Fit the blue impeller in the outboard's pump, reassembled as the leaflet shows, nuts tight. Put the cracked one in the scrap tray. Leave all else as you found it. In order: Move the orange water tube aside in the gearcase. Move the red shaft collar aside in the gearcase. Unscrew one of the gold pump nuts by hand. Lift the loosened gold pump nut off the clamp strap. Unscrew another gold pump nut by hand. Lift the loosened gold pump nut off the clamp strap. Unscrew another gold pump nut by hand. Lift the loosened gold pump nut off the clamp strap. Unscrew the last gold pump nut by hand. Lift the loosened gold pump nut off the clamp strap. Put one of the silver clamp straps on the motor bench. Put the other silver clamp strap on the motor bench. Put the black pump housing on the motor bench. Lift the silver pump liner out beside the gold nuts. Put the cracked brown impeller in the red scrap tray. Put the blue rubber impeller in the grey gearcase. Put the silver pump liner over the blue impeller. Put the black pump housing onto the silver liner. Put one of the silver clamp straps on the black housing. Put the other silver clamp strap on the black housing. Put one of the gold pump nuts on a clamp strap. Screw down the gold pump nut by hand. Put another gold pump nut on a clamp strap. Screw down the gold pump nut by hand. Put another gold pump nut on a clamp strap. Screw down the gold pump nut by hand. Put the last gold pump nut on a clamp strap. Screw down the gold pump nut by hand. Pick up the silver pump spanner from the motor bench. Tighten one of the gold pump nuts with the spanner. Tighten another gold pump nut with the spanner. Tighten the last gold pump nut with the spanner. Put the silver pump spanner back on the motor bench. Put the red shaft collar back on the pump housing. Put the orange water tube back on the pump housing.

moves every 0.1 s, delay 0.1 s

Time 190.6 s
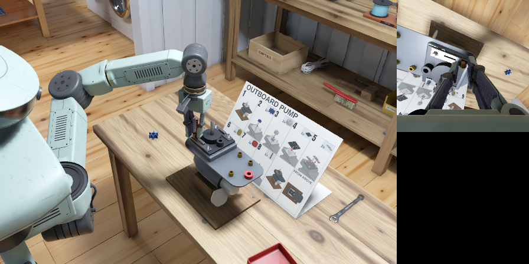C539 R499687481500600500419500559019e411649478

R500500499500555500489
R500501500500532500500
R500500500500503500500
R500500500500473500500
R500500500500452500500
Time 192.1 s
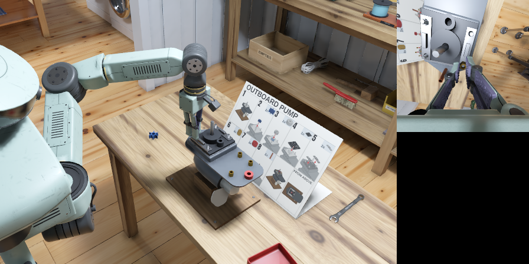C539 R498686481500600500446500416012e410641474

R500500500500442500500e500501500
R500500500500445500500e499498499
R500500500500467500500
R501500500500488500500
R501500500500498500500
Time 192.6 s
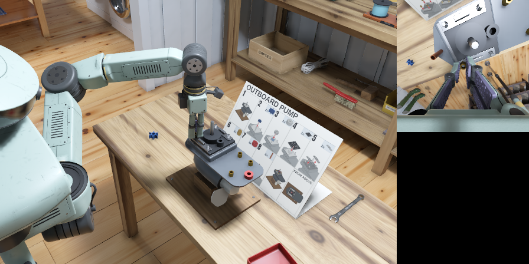C539 R498686481500600500526500403012e410640474

hold
hold
R501500500500503499510
R501500500500510499507
R500500500500529500500
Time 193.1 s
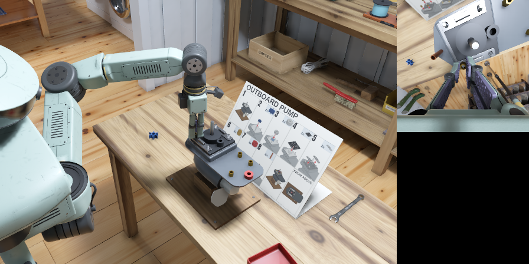C539 R499686481500600500524500403015e410640474

R500500500500548500500
R500500500500557500500
R500501500500557500500
R500500500500557500500e502505502
R500500500500558500500
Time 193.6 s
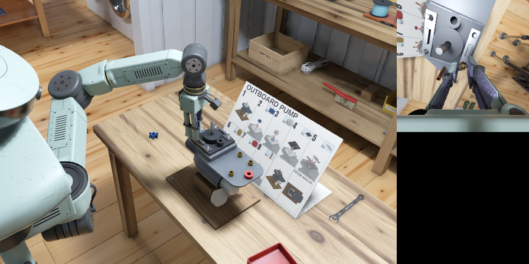C539 R498686481500600500446500416019e411649478

R500500500501558500500e501500500
R501501500500558500500e501500500
R500500500500559500500e500497499
R500500500500558500500e500500500
R499500500500557500500e500500500
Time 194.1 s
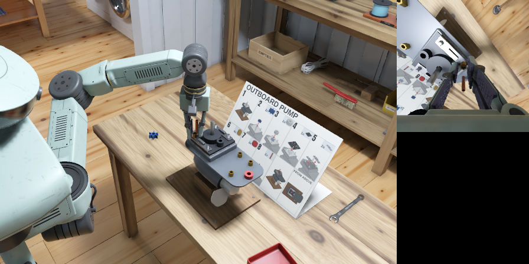C539 R499687481500600500402500521019e412649478

R500500500500557500500e500500500
R500500500500558500500
R500500499500553500489
R500501500500531500500
R500500500500503500500
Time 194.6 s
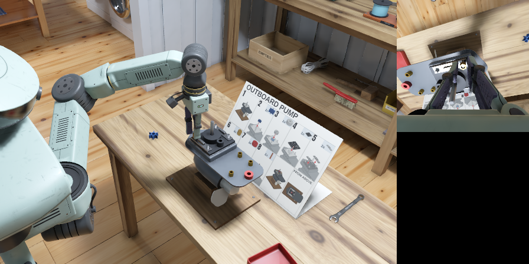C539 R499687481500600500466500594018e412653479

R500500500500474500500
R500499500500452500500e495483494
R500499500500443500500
R500499500500441500495
R500499500500442500500e496477490
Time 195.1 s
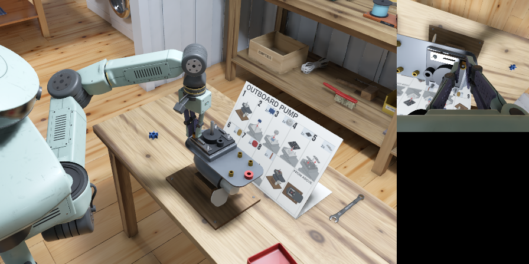C539 R499687481500600500414500551012e411648477

R500499500500443500500
R500499500500443500500e499492496
R500499500500442500500e501499500
R500499500500441500500e501501501
R500499500500442500500e500498499
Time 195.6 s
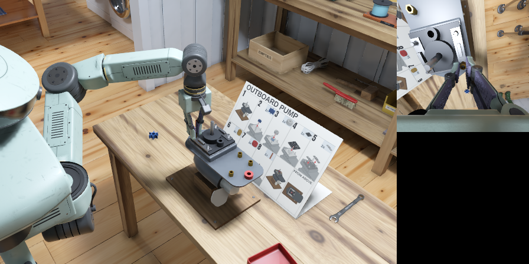C539 R498687481500600500415500447012e410641474

R500499500500442500500e500500500
R500499500500442500500e500502501
R500499500500442500500e500500500
R500499500500447499510e500504502
R501499500500469499507e501508504
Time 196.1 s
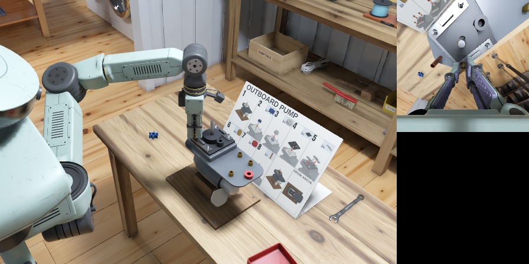C539 R498687481500600500508500400012e410641474

R500500500500498500500
R500501500500526501500
R500501500500547500500
R500500500500557500500
R500500500500559500500e503510504
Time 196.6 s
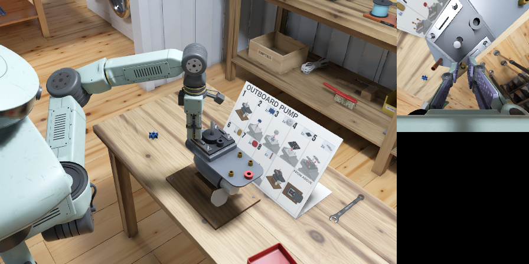C539 R499686481500600500476500403019e411647477

R501500500500558500500e502503501
R500500500500558500500e500498499
R500500500500558500500e500500500
R500500500500558500500e499498499
R500500500500557500500e500499500
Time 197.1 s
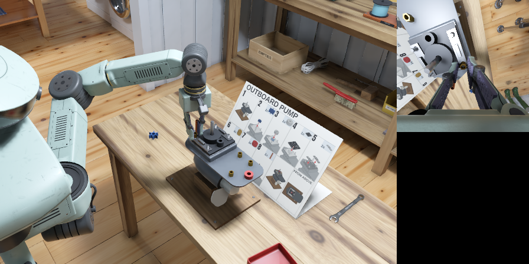C539 R499686481500600500402500478019e412649478

R500500500500557500500e500503501
R500500500500557500500e500500500
R500500500500557500500
R500500500500558500500e499500500
R500501500500554500500e498498499
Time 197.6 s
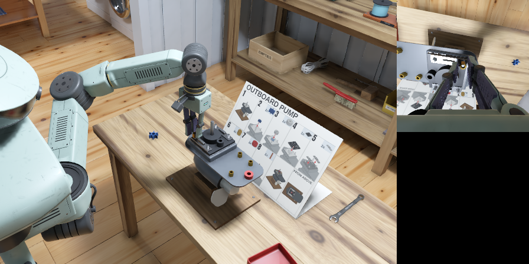C539 R499686481500600500435500576019e412651478

R499500499500534500500
R500500499500512500500
hold
hold
R500500500500497500488
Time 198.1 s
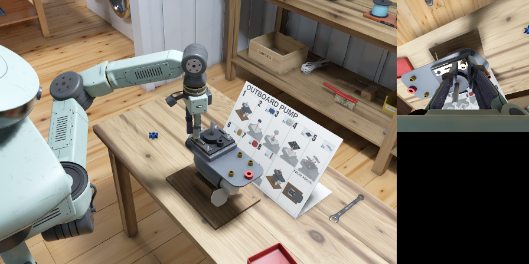C539 R499687481500600500471500596019e412650478

R500500500500490500500
R500500500500471500500
R500500500500452500500
R500500500500444500500
R500500500500443500500
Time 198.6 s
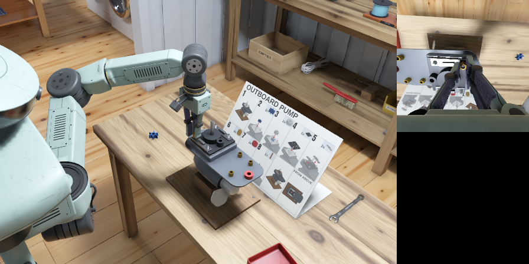C539 R499687481500600500427500568012e411647477

R500500500500442500500
R500500500500442500500e499491496
R500500500500443500500e501502501
R500500500500442500500e501500500
R500500500500442500500e500500500
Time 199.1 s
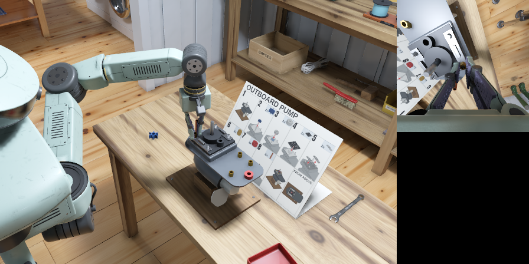C539 R499687481500600500406500466012e410641474

R500500500500442500500e499498499
R500500501500443500500e500503501
R500499500500442500500
R500499500500443500500e500500500
R500498500500446500500
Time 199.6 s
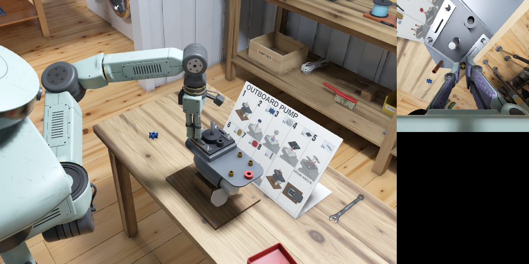C539 R498686481500600500486500401012e410640474

R500499500500466500500
R500499500500489500500
hold
hold
R500491500
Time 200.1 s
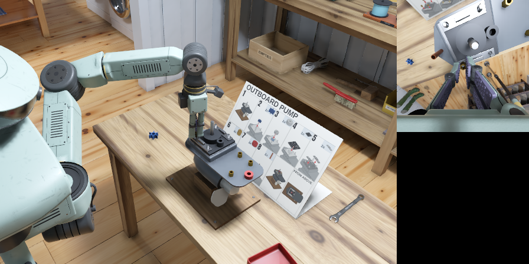C539 R498686481500600500527500404012e410639473

R501482499e503496499
R504478495500498500500e507499501
R508479489500497500500e513502503
R516484480500496500500e519498501
R524493472500496500500
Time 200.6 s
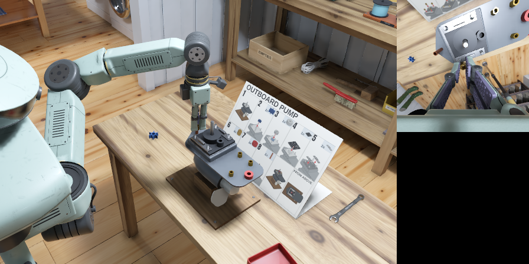C539 R500677479500600500530500404012e413638473

R529506465500495500500
R531517462500494500500e532509506
R526527468500494500500e529517509
R521534475500494500500e521516507
R512533485500495499500e511512505
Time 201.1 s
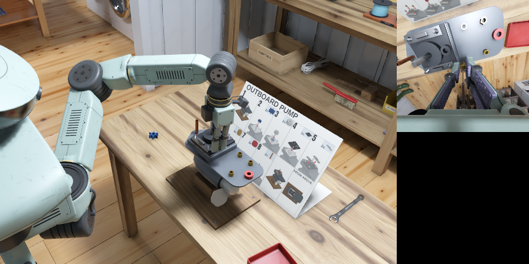C539 R516684460499600500540501408012e428639475

R505529493500497499500e503511505
R501521498e499508504
R500513500
R500506500
hold
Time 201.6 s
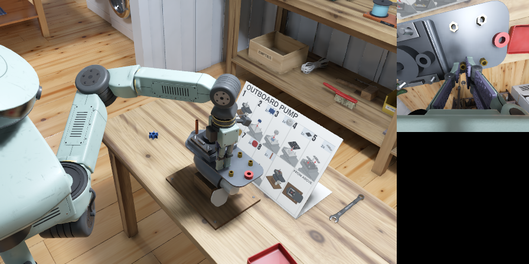C539 R518696457500600500544500410012e431644477

hold
hold
R500500501500500500510
R500500501500500500509
hold
hold
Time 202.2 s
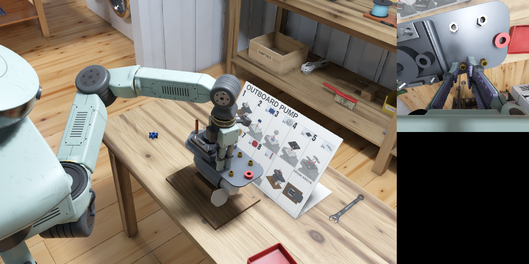C539 R518696457500600500543500410020e431645477

hold
hold
R500490499
R500480499
R500472500
R500470501499500500540
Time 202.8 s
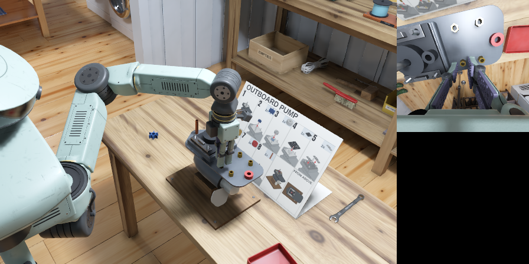C539 R518690457500600500543500410021e431643476

R499474502500498500540
R497480503500497500540
R494485507500497500540
R491488511500496500540
R487491515500495500540
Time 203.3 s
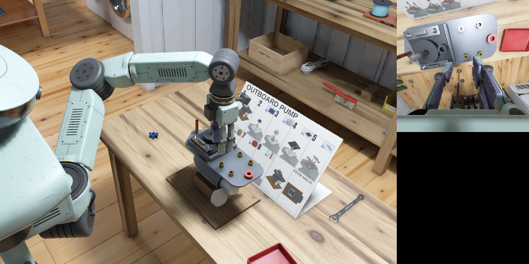C539 R517679459500600500547500411042e430637474

R484494518500495501540
R482498521500495501533
R482502522500494500500
R484506520500494500500
R487509516500495500500
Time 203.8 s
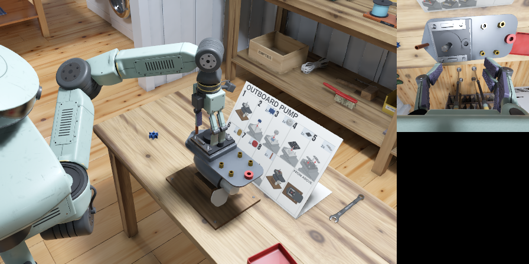C539 R507677470500600500556500417091e421637474

R490512512500496500500
R493515508500497500500
R497521504500498501500
R499524502
R500522500500499500500
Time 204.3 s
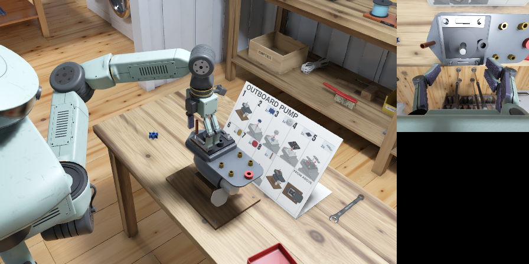C539 R503686475500600500561500421093e415641475

R500516500
R500508500
hold
hold
R500500500500500500483
hold
